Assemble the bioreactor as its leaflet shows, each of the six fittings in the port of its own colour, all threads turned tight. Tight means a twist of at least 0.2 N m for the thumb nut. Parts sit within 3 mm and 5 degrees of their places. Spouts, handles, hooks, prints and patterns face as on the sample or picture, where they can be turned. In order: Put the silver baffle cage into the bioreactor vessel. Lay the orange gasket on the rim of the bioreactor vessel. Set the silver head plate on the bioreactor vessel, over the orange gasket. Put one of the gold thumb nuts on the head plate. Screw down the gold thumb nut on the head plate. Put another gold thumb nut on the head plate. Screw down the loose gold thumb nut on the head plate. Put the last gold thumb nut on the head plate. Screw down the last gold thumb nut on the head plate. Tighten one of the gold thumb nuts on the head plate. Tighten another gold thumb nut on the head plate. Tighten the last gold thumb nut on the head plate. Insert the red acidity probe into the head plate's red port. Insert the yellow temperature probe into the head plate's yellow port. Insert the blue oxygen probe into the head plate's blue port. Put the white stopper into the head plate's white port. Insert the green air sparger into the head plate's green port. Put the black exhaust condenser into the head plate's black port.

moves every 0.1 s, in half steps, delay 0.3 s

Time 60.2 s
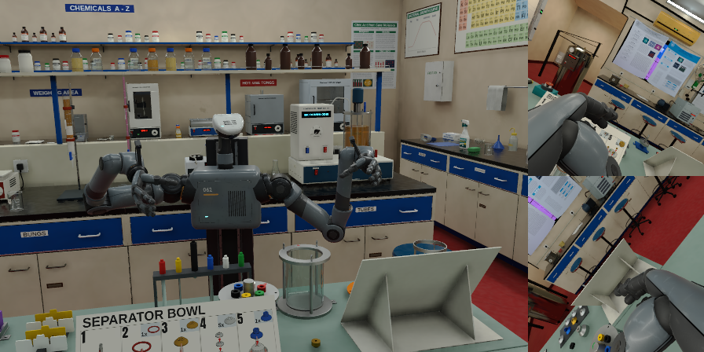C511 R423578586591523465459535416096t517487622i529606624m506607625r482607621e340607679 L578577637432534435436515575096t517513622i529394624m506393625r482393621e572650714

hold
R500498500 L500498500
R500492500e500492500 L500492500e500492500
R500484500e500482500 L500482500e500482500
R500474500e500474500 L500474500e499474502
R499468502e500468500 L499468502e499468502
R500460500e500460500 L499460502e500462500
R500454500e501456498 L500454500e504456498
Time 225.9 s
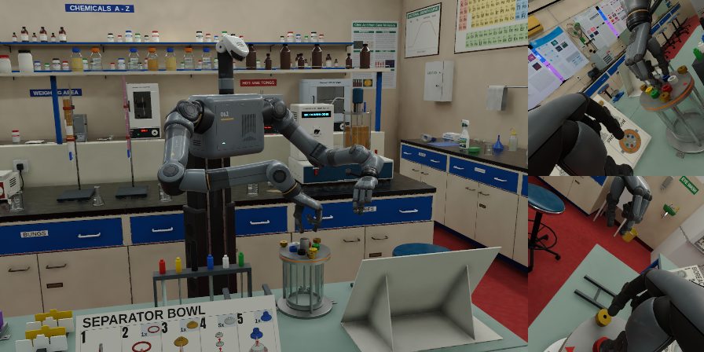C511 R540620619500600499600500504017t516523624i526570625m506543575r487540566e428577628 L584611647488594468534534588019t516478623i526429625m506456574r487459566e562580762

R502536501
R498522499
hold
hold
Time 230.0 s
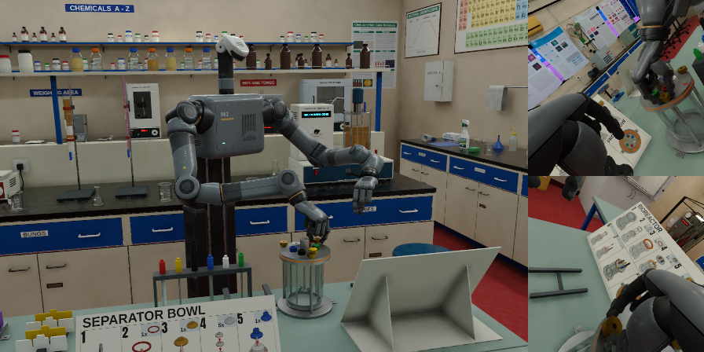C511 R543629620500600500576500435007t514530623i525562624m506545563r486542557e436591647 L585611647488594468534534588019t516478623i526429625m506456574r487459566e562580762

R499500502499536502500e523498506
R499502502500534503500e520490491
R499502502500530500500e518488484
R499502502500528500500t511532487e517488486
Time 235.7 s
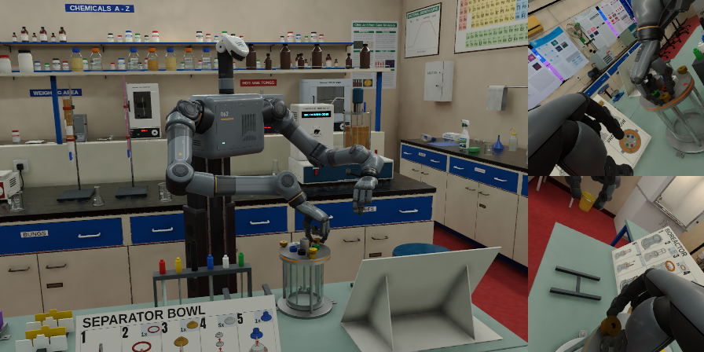C511 R544628620500600499595499469009t517528623i525564625m506544574r487540566e430576627 L585611647488594468534534588019t516478623i526429625m506456574r487459566e562580762

Rt504531488i498469485m500500497
Rt505531488m500500497r500500497
Rm500500497r500500497
Rm500500497r500500497
Ri497470485m500500497r500500497
hold
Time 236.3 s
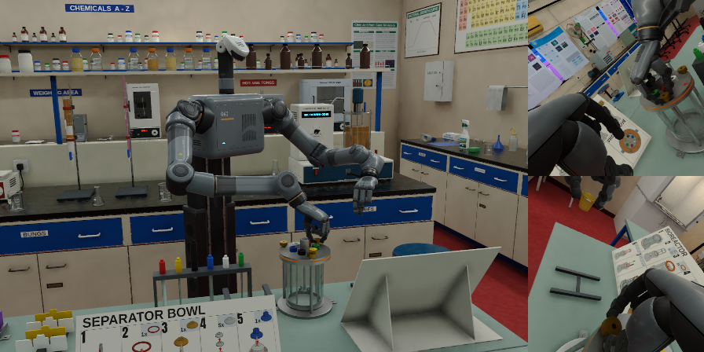C511 R544629620500600499595499468008t515529623i525563624m506544570r487540563e430576627 L585611647488594468534534588019t516478623i526429625m506456574r487459566e562580762

R500500500500502500500t506531487m500500497r500501497
R500500500500514500500
R500500500500528500500e505514512
R500500500500536500500m500501498r500501499
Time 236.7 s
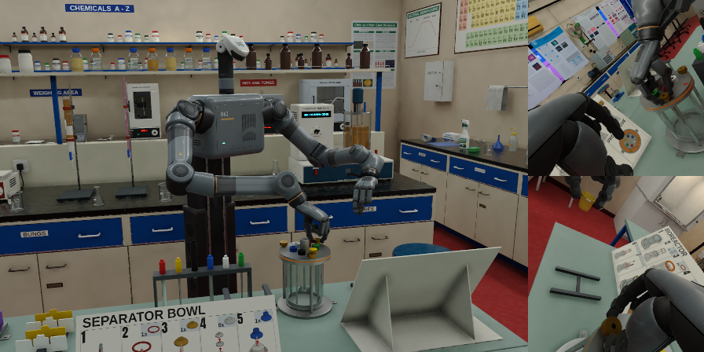C511 R544629620500600499595499468008t515529623i525563624m506544567r487541559e430576627 L585611647488594468534534588019t516478623i526429625m506456574r487459566e562580762

R500498500500538500500
R500498497500538500500t510530488r500501499
R498500499500536500500
R498498499500536500500
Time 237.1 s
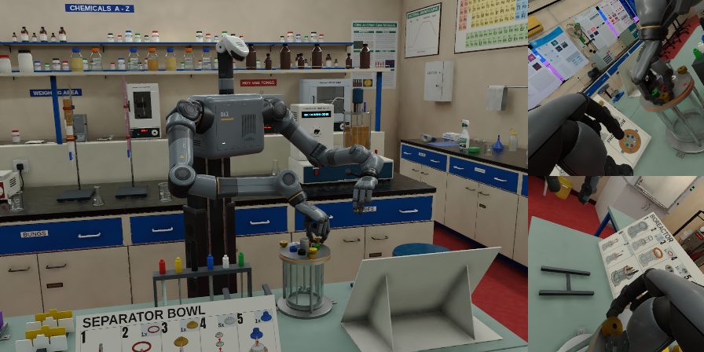C511 R544629620500600499584499446007t511530622i525562624m506545564r487542557e432580631 L585611647488594468534534588019t516478623i526429625m506456574r487459566e562580762

R498498499500538500500t513531488
R498500499499534502500
R498500499499530502500
R498498499500522500500
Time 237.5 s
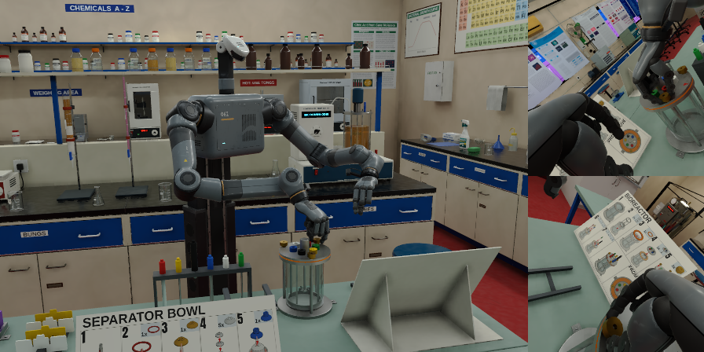C511 R544629620501600500566500425007t511530622i525562624m506545564r486542556e436584636 L585611647488594468534534588019t516478623i526429625m506456574r487459566e562580762

R498500499500514500500t515531487i498470485
R497500500500510500500
R497498500500510500500
R498500499500510500500
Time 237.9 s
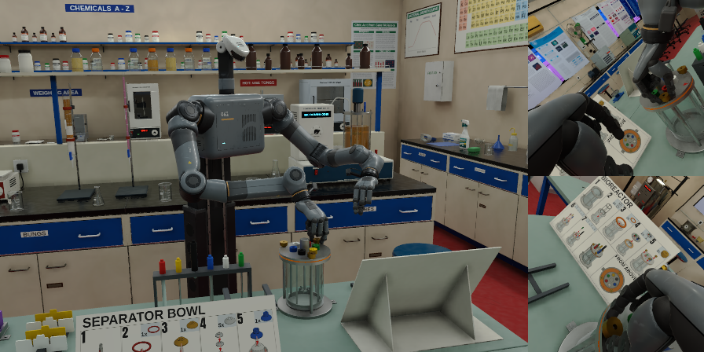C511 R543629620500600500553500415007t511530622i525562624m506545564r486542556e439586639 L585611647488594468534534588019t516478623i526429625m506456574r487459566e562580762

R500500500499510502500e508496499
R499498502500510500500
R498500499501496498500e496504502
hold
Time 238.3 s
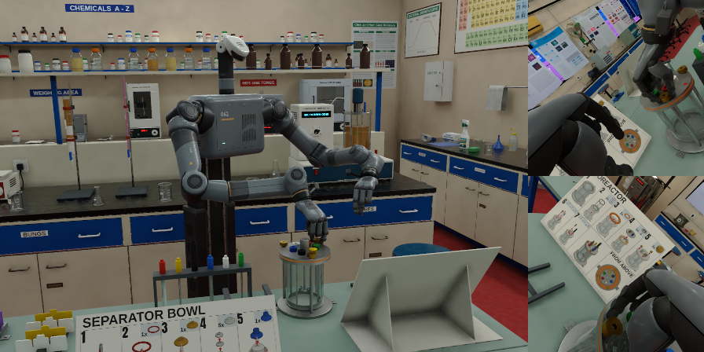C511 R543629620500600499548499412007t512530623i525562624m506545564r486542556e440586639 L585611647488594468534534588019t516478623i526429625m506456574r487459566e562580762

R500500500500498500500t515532487
R500500500
hold
Rt508517495i499484494
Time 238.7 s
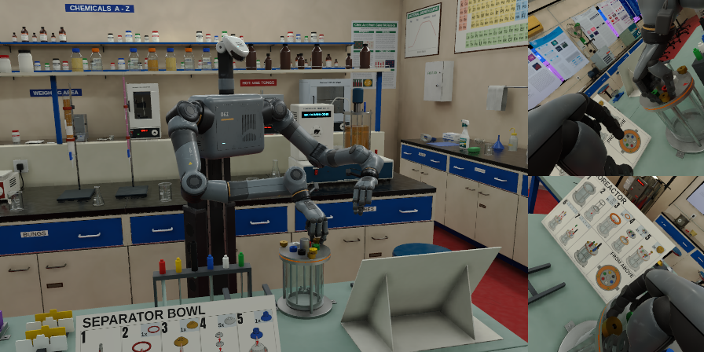C511 R543629620501600500550499413008t513529623i525562624m506545564r486542556e440586640 L584611647488594468534534588019t516478623i526429625m506456574r487459566e562580762

R500498500t499500500i500499500
Rt500499500i500501500
Rt500499500i500501500
Rt501499500i500501500
Rt501498500i500502500
Rt501496500i500504500
hold
Rt502498500i500501500m500499503r500499503
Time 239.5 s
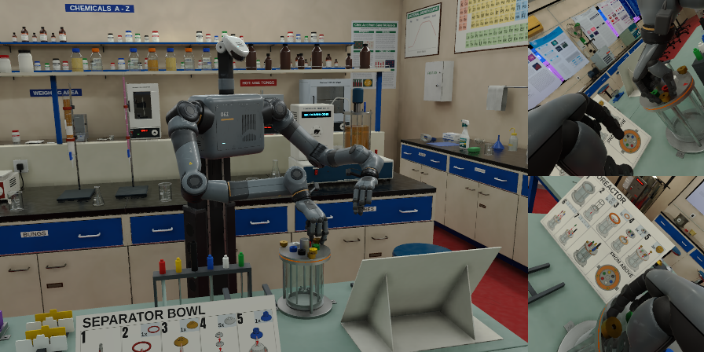C511 R543629620501600500549499413012t512526623i525565625m506545564r486542556e440586640 L584611647488594468534534588019t516478623i526429625m506456574r487459566e562580762

Rt503500500m500500506r500498506
Ri500500499m500500506r500498507
R499490502i500501500m500500506r500499506
R499472502t501501500m500499505r500500504
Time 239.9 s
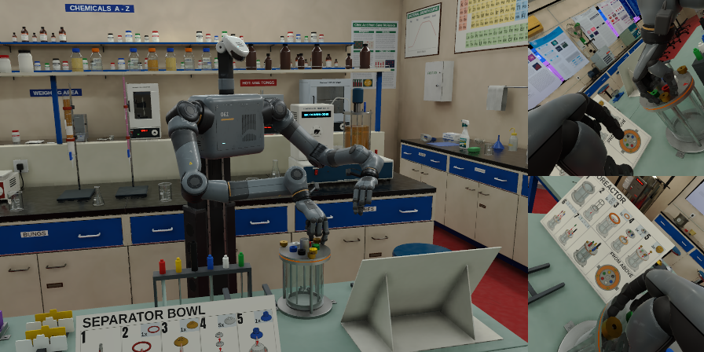C511 R543629620501600500549499413016t514523623i525568625m506544567r487541559e440586640 L585611647488594468534534588019t516478623i526429625m506456574r487459566e562580762

R496458489500496500500t501499501i500502501m500499504r500500503
R493452471500492500500
R486454447500486500500t501499500i500501500
R481456425500478500500m500500501
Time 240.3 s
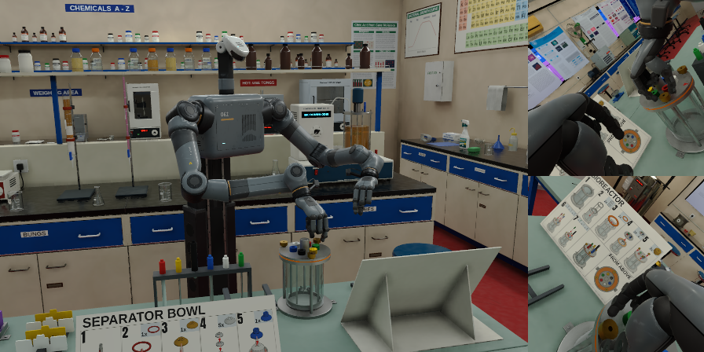C511 R543623620501600500550499413016t516523623i526569625m506544573r487540566e440586639 L585611647488594468534534588019t516478623i526429625m506456574r487459566e562580762

R478466410500470500500e464462452
R479480405500466500500
R480498411500470500500
R483518426500476500500
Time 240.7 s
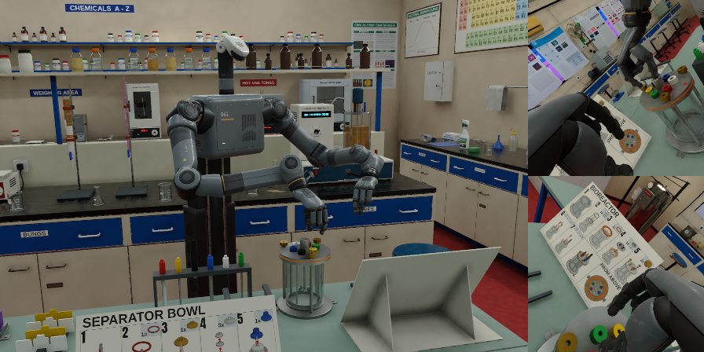C511 R539614605501600500563499422018t517522623i526570625m506543575r487540567e434580631 L585611647488594468534534588019t516478623i526429625m506456574r487459566e562580762

R486538447500484500500
R491556470500490500500
R496558486500494500500
R498550496
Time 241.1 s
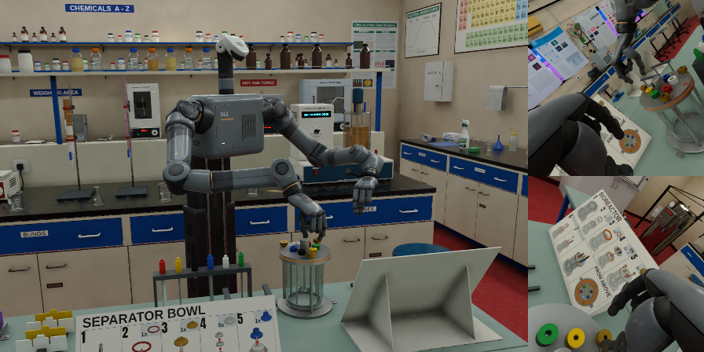C511 R536618589500600500576500435018t517522623i526570625m506543575r487540567e429575626 L584611647488594468534534588019t516478623i526429625m506456574r487459566e562580762

R500532500
R500514500
hold
hold
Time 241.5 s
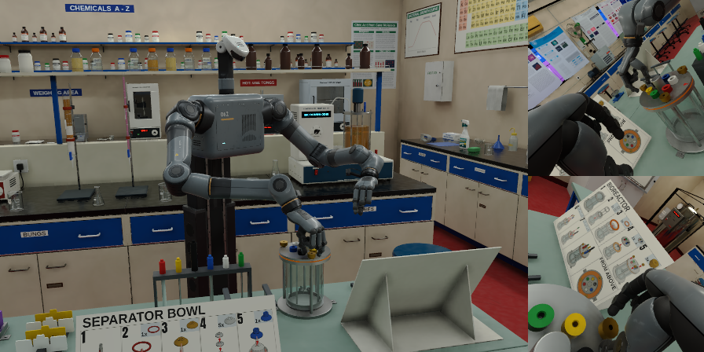C511 R535628587500600500578500438018t517522623i526570625m506543575r487540567e429577627 L585611647488594468534534588019t516478623i526429625m506456574r487459566e562580762

hold
R500500500498488499500t500501500i500498500
R500500500498476499500t500506499i499493498m500500499r500500499
R500498500500472500500t500501500i500498500m500501500r500500501
R498498499499470502500t500506499i499495499m500500499r500500499
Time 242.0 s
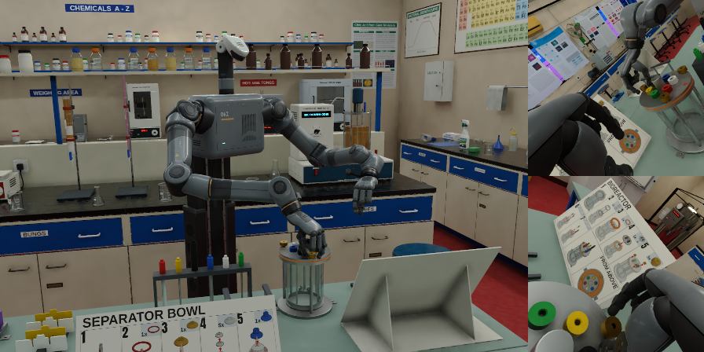C511 R535628587500600500579500438018t517522623i526570625m506543575r487540567e429577627 L585611647488594468534534588019t516478623i526429625m506456574r487459566e562580762

R498500499499470502500t500499501i500503501m500500501r500500501
R500500500500474500500
R500498500501484498500
Rt500499500
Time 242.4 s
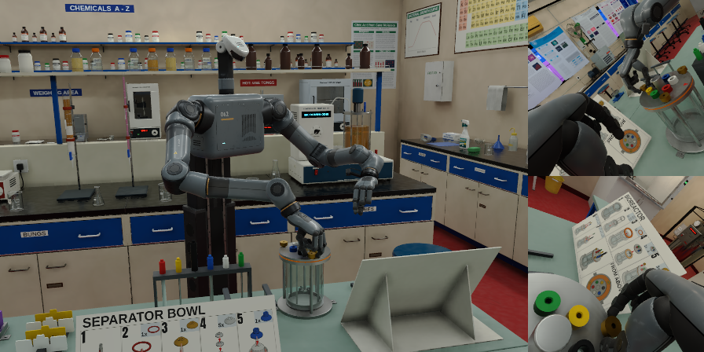C511 R535628587500600499590499457012t517526623i525566624m506544574r487540566e428573624 L585611647488594468534534588019t516478623i526429625m506456574r487459566e562580762

R500500500
Rt500504500i500497500
Rt500505500i499494500
Rt500505500
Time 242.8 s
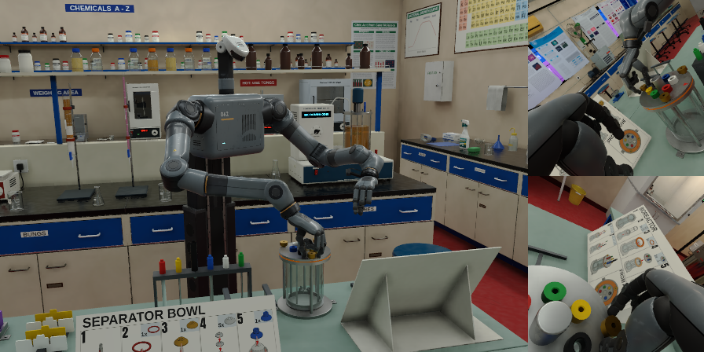C511 R535628587501600499594499466015t517524624i525568625m506544575r487540567e427572623 L585611647488594468534534588019t516478623i526429625m506456574r487459566e562580762

Rt500500499
Rt501512497i499488496m500500498r500500498
Rt502525492i498477490m500500497r500500497
Rt504534487i497469484
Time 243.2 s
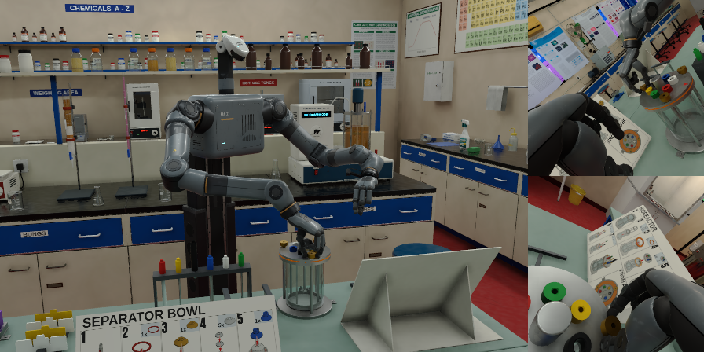C511 R535628587501600499594499465010t517527623i525564625m506544575r487540567e427572623 L585611647488594468534534588019t516478623i526429625m506456574r487459566e562580762

Rm500500497r500500497
R498498499t506533486i497470485m500500497r500500497
Rm500500497r500500497
Rt509532487m500500497r500500497
R500498497500502500500
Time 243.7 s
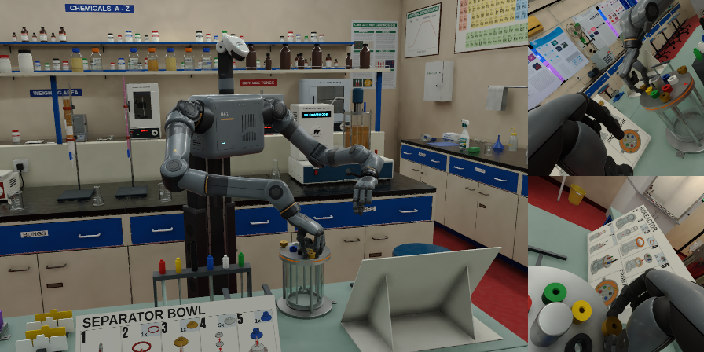C511 R535629587500600499594499465007t513530623i525563624m506544571r487540563e428572623 L585611647488594468534534588019t516478623i526429625m506456574r487459566e562580762

R500498497500516500500m500500497r500500497
R500498497500530500500
R498498499498536499500m500500497r500501498e503516513
R497498497497538500500
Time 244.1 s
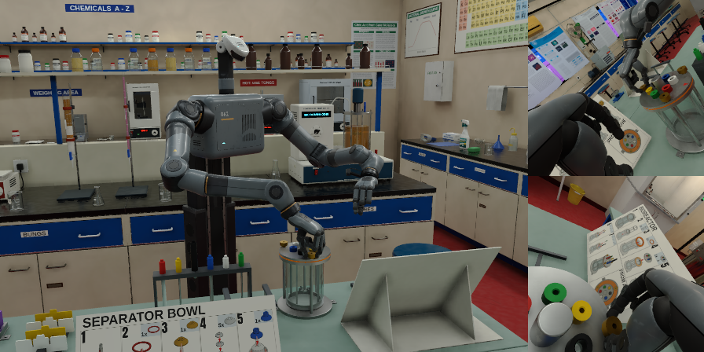C511 R535629587500600499592499461007t513530623i525563624m506544568r487540560e428573624 L585611647488594468534534588019t516478623i526429625m506456574r487459566e562580762

R497498497500538500500
R497498497500538500500t511532487i498469485m500501498r500501499
R497498497500538500500
R497498497500538500500
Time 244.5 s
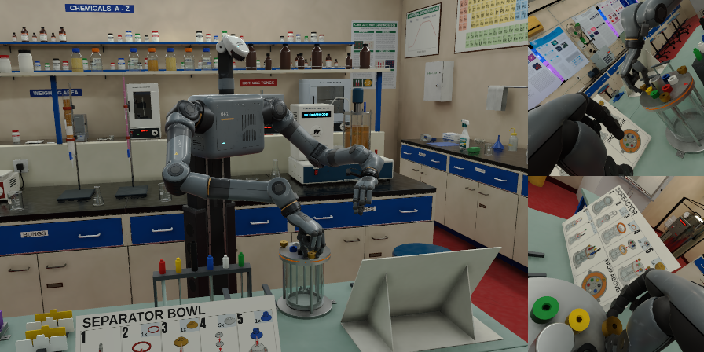C511 R535628587500600499578499438006t512530623i525562624m506544565r487541558e429577627 L585611647488594468534534588019t516478623i526429625m506456574r487459566e562580762

R498498499500534500500
R498498499499530502500t512532486r500501499
R497500497499522502500
R498500499500514500500
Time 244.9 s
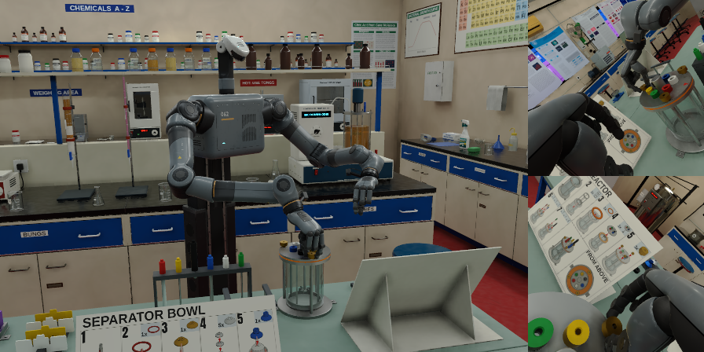C511 R535629587500600499559499419007t512530623i525562625m506545563r487542557e432580631 L585611647488594468534534588019t516478623i526429625m506456574r487459566e562580762

R498498499500510500500
R498498499500510500500
R498498499500510500500
R498498499500510500500t513533486
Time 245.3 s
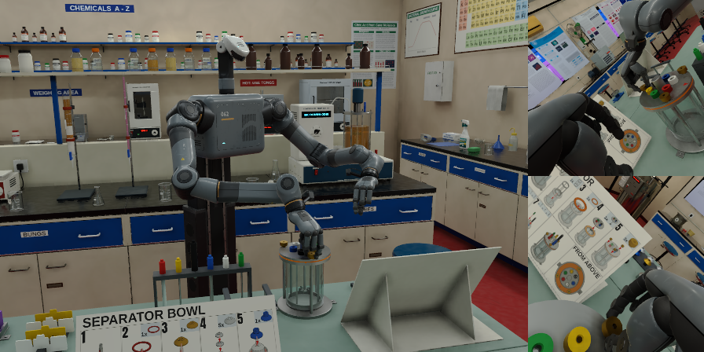C511 R535629587500600499549499413007t513530623i525562625m506545563r486543556e435581633 L585611647488594468534534588019t516478623i526429625m506456574r487459566e562580762

R497498497500508500500
R497498497500508500500
R498500499500508500500
R498500499500508500500
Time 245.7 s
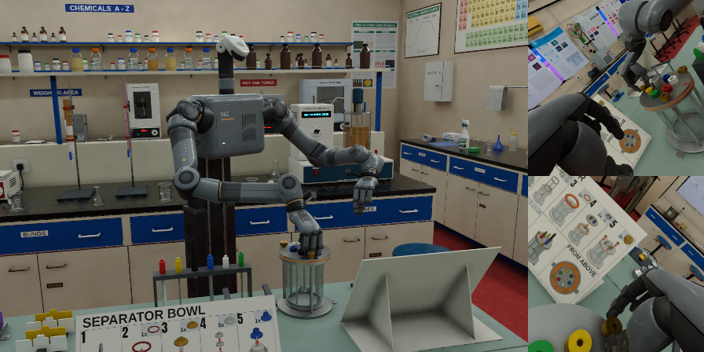C511 R535629587500600499543499410007t513530623i525562625m506545563r486543556e436582634 L585611647488594468534534588019t516478623i526429625m506456574r487459566e562580762

R498498499500510500500
R498498499500510500500
R498500499499508502500
R498500499500508500500t514533486i498469484
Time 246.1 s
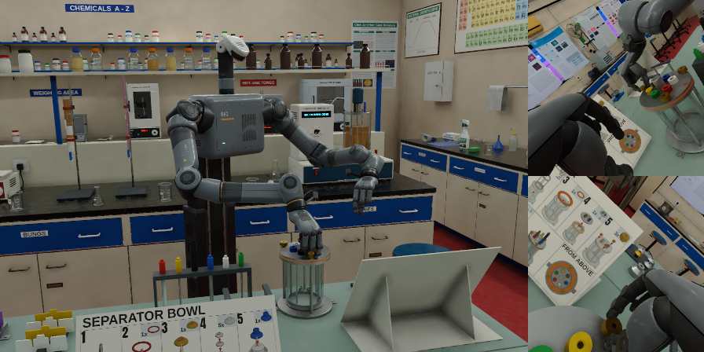C511 R535629587501600499538499408007t514530623i525562625m506545563r486543556e437582634 L585611647488594468534534588019t516478623i526429625m506456574r487459566e562580762

R498498499502508501500
R498500499502508501500
R498500499500508500500
R497498500500510500500
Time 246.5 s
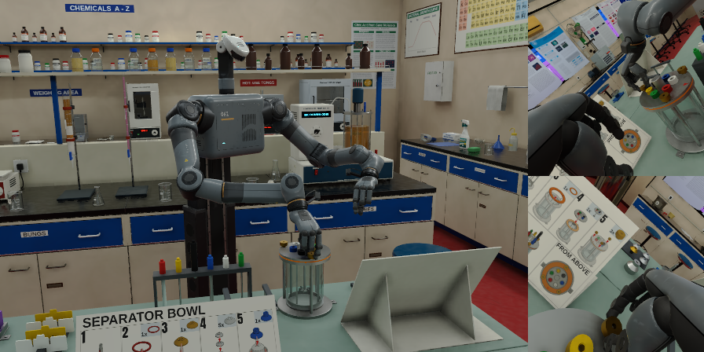C511 R535629587500600499532499405008t515529623i525563625m506545563r486543556e439583635 L585611647488594468534534588019t516478623i526429625m506456574r487459566e562580762

R500500500500510500500
R500500500500510500500
R499498502500508500500
R500500500500498500500
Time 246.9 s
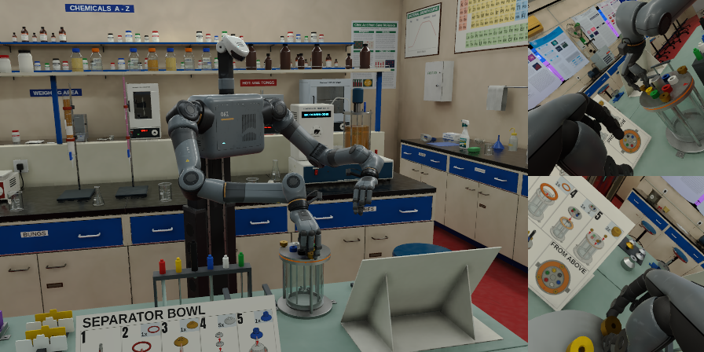C511 R535629587500600499527499404008t515529623i525562625m506545563r486543556e440583636 L585611647488594468534534588019t516478623i526429625m506456574r487459566e562580762

hold
hold
hold
hold
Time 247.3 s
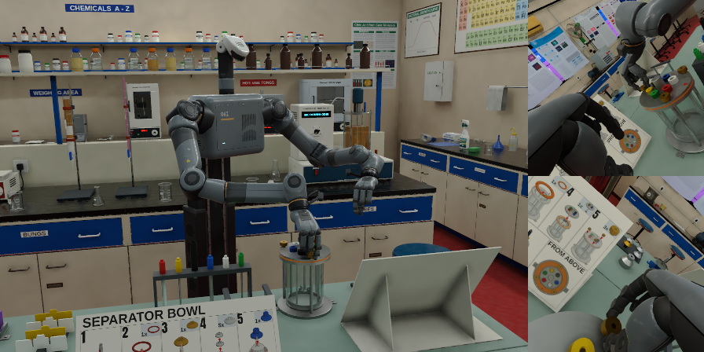C511 R535629587500600499527499404008t515529623i525563625m506545563r486543556e440583636 L585611647488594468534534588019t516478623i526429625m506456574r487459566e562580762

Rt508521493i498480492
R498498499t502504499i500496499
Rt500499500i500501500
Rt500499500i500501500
Rt501499500i500502500
Rt501498500i500502500
Rt501496500i500504500m500499503r500499503
Rt501496500m500500506r500498506
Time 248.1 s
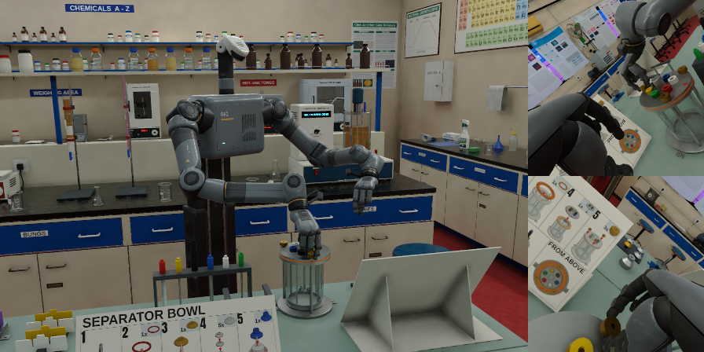C511 R534628587500600499526499403012t515526624i525566625m506545563r486543556e440583636 L584611647488594468534534588019t516478623i526429625m506456574r487459566e562580762

Rt501499500i500502500m500500506r500498507
Rm500500506r500498506
R499496502m500500505r500499505
R499480502500496500500m500500505
R497462503500492500500t500499500i500501500m500500503
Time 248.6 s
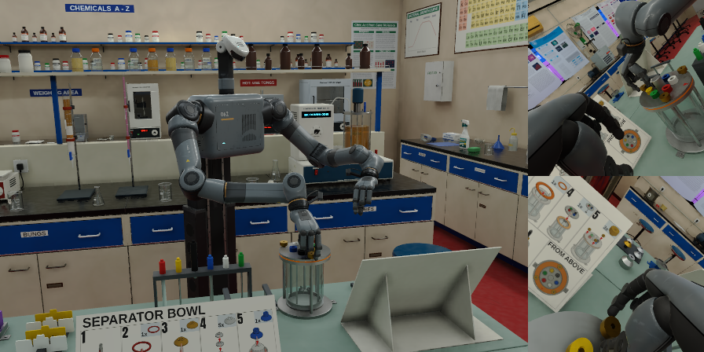C511 R535628587500600499526499403017t516523624i525569625m506544569r487541562e440583636 L585611647488594468534534588019t516478623i526429625m506456574r487459566e562580762

R492460509500480500500
R489468517500468500500i500501500
R488476518500464500500
R486480517500462500500
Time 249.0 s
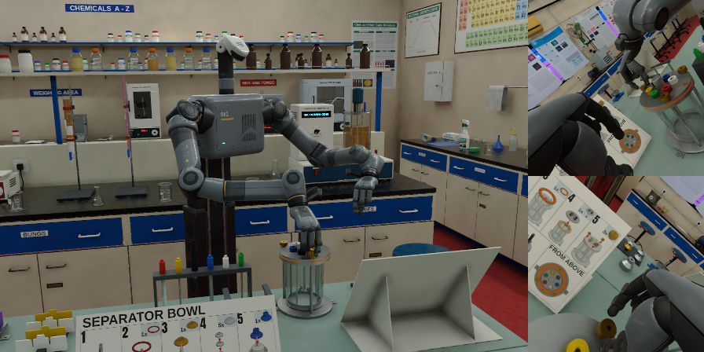C511 R534623588500600499531499405017t516523624i526569625m506544575r487540566e438582634 L585611647488594468534534588019t516478623i526429625m506456574r487459566e562580762

R486484517500462500500
R488488518502462501500
R489490517502460501500e463484482
R489490517500460500500e464480481
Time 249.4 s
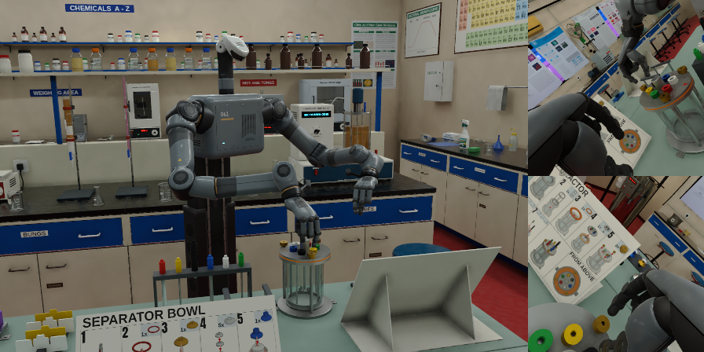C511 R532618591500600498555498417018t516523624i526570625m506544575r487540566e429581632 L584611647488594468534534588019t516478623i526429625m506456574r487459566e562580762

R489492517500462500500
R489492514500462500500
R489492514500462500500
R490494515502462501500
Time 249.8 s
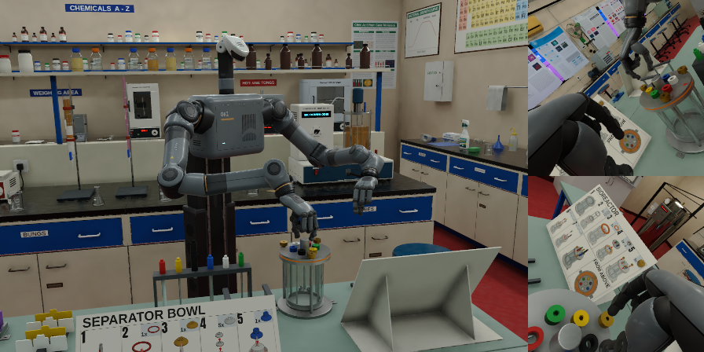C511 R529616595500600498577499436018t516523624i526570625m506544575r487540566e421578628 L585611647488594468534534588019t516478623i526429625m506456574r487459566e562580762

R490494515502462501500
R491494514501462498500
R489494514501462498500
R489496514500462500500
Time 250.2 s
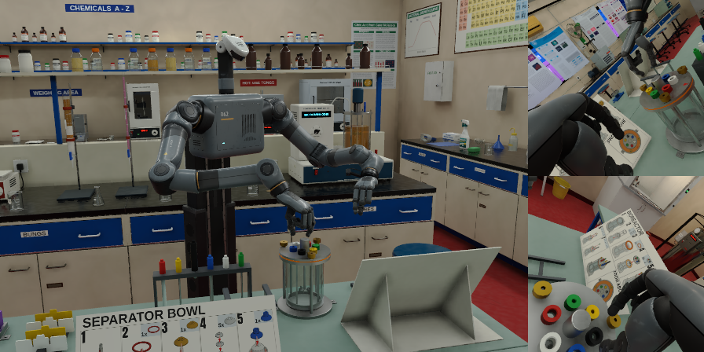C511 R527614598500600498592499461018t516523624i526570625m506544575r487540566e416574625 L584611647488594468534534588019t516478623i526429625m506456574r487459566e562580762

R490496515500462500500
R490496515502462501500
R489498514502462501500
R491498514500460500500
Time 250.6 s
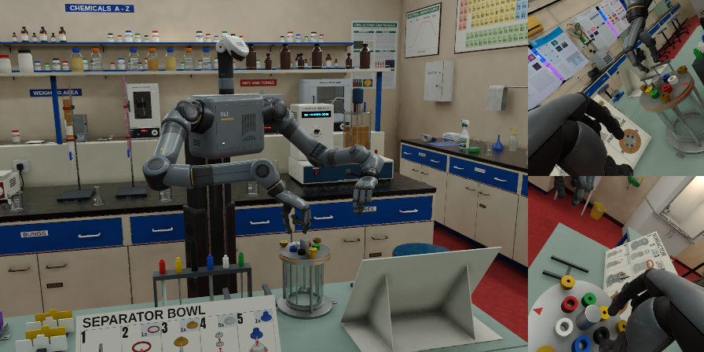C511 R525613601501600498599499488018t516523624i526570625m506544575r487540566e413569622 L584611647488594468534534588019t516478623i526429625m506456574r487459566e562580762

R489500514500460500500
R489500514502462501500
R490500515502462501500
R490502515500462500500
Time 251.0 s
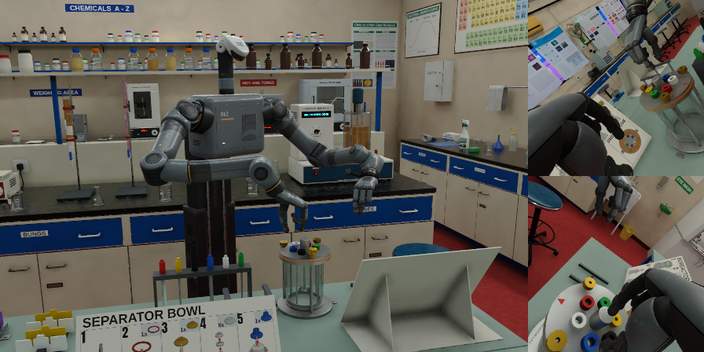C511 R523613605501600498598499518018t516523624i526570625m506544575r487540566e413565620 L585611647488594468534534588019t516478623i526429625m506456574r487459566e562580762

R490504515500462500500
R489504517500462500500
R488508518500462500500
R488512518499462502500
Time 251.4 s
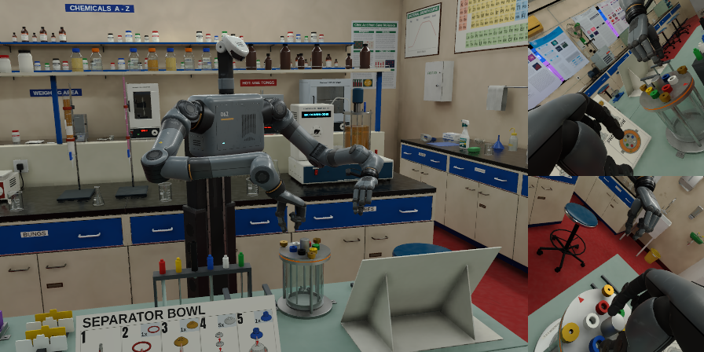C511 R521613608501600499590500545018t516523624i526570625m506544575r487540566e415563619 L585611647488594468534534588019t516478623i526429625m506456574r487459566e562580762

R489518517499460502500
R489526517502462501500
R491538514502464501500
R494544508500468500500
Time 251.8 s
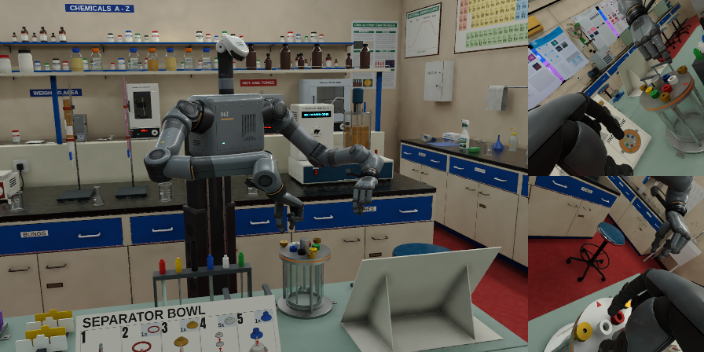C511 R518615612501600498573501568018t516523624i526570625m506544575r487540566e418563618 L584611647488594468534534588019t516478623i526429625m506456574r487459566e562580762

R496546505500482500500
R499542502500494500500
R500526500
hold
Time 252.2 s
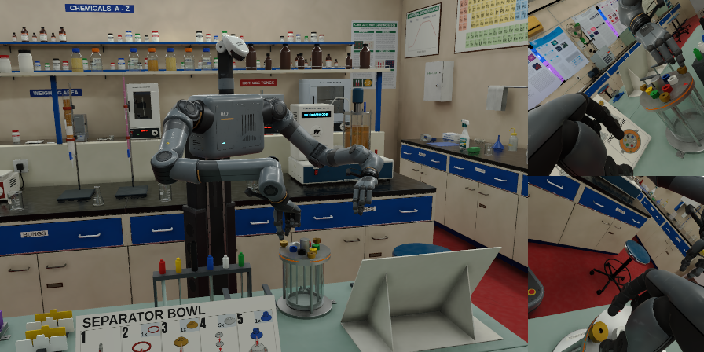C511 R517624614501600499554500584018t516523624i526570625m506544575r487540566e423565619 L585611647488594468534534588019t516478623i526429625m506456574r487459566e562580762

hold
hold
R499500502500502500500t501503499i500497499
R497500500t501509499i499491498m500500498r500500499
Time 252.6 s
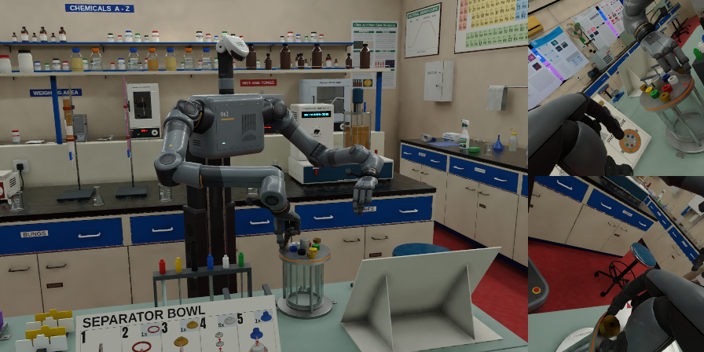C511 R517628614501600499553500585018t516523624i526570625m506544575r487540566e424567620 L585611647488594468534534588019t516478623i526429625m506456574r487459566e562580762

R497500500500502500500t500504500i499495500m500500501r500500501
Rt500502501m500500501
Rt501506499i500494499m500499500r500501500
Rt502519494i498482493m500500497r500500497
Rt504530488i498472487
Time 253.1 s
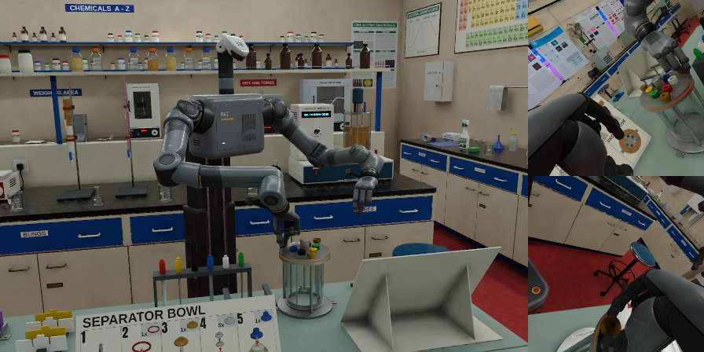C511 R516629614501600499554500584011t517527623i525565625m506544574r487540566e423567620 L585611647488594468534534588019t516478623i526429625m506456574r487459566e562580762

Rt504529488i498472486m500500497r500500497
Rt505531488i498470486m500500497r500500497
Rm500500497r500500497
Rm500500497r500500497
Rt506531487m500500497r500500497
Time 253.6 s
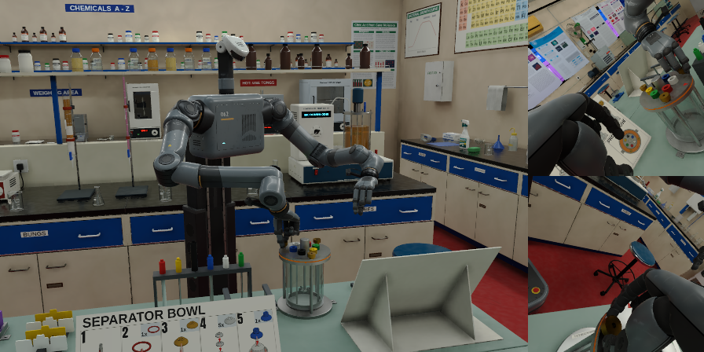C511 R516629614501600499554500584007t515530623i525563624m506544572r487540564e423567620 L584611647488594468534534588019t516478623i526429625m506456574r487459566e562580762

R500498500500502500500
R500498500500514500500m500500497r500501498
R500498500500528500500
R500498500500536500500
